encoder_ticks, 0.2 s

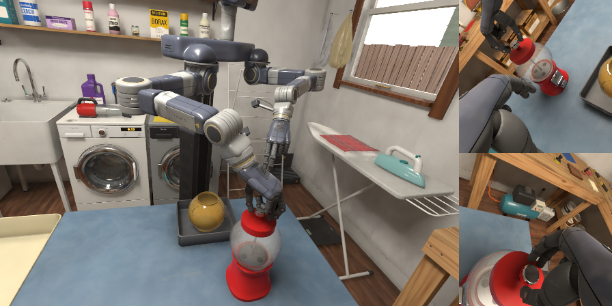R joints 81 86 -91 80 100 -53 -25, 533 -445 1091, 0 0 -100, 95 32 0, 35, tips 15 22 125, 24 72 126, 6 72 125, -10 40 66, -22 39 60. L joints -4 94 -97 83 79 -49 25, 430 -201 1110, 0 0 -100, -38 93 0, 96, tips 15 13 123, 24 -106 124, 6 -106 125, -10 -40 66, -21 -39 60. Torso joints 715. Base. Camera 715 -890 1468, -50 75 -43, 81 58 9
2966,3023,1011,2956,3191,1448,1767,35,15,22,125,24,72,126,6,72,125,-10,40,66,-22,39,60,2007,3118,943,2994,2952,1495,2330,96,15,13,123,24,-106,124,6,-106,125,-10,-40,66,-21,-39,60,715,0,0,2048

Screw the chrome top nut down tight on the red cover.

2899,2938,1148,2814,3231,1239,1435,36,15,22,125,24,73,126,6,73,125,-10,40,65,-21,39,60,2007,3116,941,2994,2950,1497,2330,96,15,13,123,24,-106,124,6,-107,125,-10,-40,66,-22,-39,59,716,0,0,2048
